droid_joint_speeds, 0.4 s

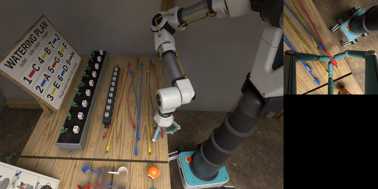R joints 55 35 -108 122 44 -77 -14, 332 -50 19, 0 0 -100, -37 93 0, 11, tips 0 -7 167, 14 8 167, -11 5 166. Torso joints 528. Base. Camera 473 331 786, -8 -65 -76, -99 11 1

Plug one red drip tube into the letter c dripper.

[0.07, 0.11, -0.06, 0.13, -0.22, 0.03, -0.14, 1.00, 0.000, 0.005, -0.002, -0.005, -0.004, -0.003, 0.010, -0.004, -0.007, 0.000, 0.000, 0.000, 0.000]
